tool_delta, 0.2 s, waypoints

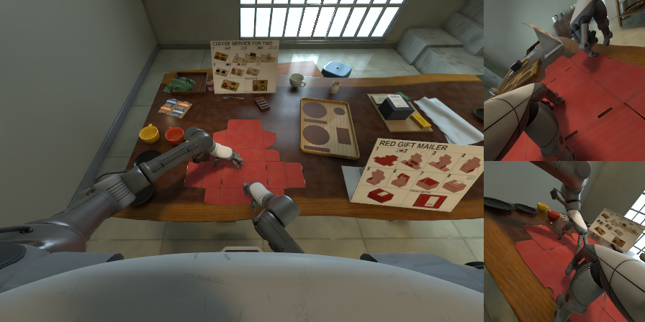R 26 719 265, -23 97 5, -39 -14 91, 26, tips 15 21 122, 17 80 123, 7 47 80, -11 44 71. L -77 742 446, 1 100 1, -100 1 0, 104, tips 9 8 133, 25 -113 135, 7 -121 134, -11 -113 131. Base. Head 0 57. Camera 757, 0 84 54, 100 0 0

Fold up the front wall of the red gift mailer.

R500501500500500500501t500500500i499500500m499500500r500500500 L501534509498501500500t500503499i500498499m499508502 E501500
